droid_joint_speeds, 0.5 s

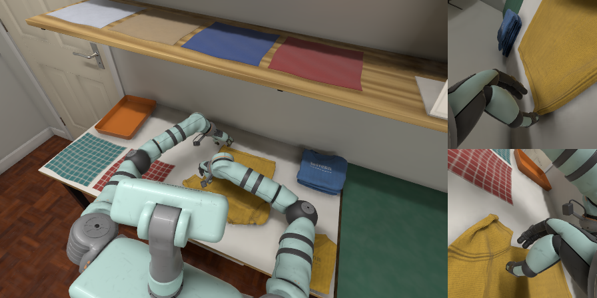R joints 94 27 -66 93 84 -75 53, 520 118 864, 0 0 -100, 57 82 0, 37, tips 12 14 104, 18 64 105, 3 64 105. L joints 84 39 -47 53 109 -65 -44, 740 130 851, 36 1 -93, -24 97 -8, 37, tips 13 -14 104, 18 -64 105, 4 -64 105. Torso joints 143. Base. Camera 27 -124 1641, 64 22 -74, 38 -92 5

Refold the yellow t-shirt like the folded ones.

[0.10, -0.39, -0.02, -0.36, 0.02, 0.07, -0.21, 0.54, 0.000, 0.000, 0.000, 0.000, 0.000, 0.000, 0.000, 0.000, 0.000, 0.02, -0.05, 0.08, -0.15, 0.13, -0.18, -0.41, 0.54, 0.000, 0.000, 0.000, 0.000, 0.000, 0.000, 0.000, 0.000, 0.000, 0.000, 0.000, 0.000, 0.000]
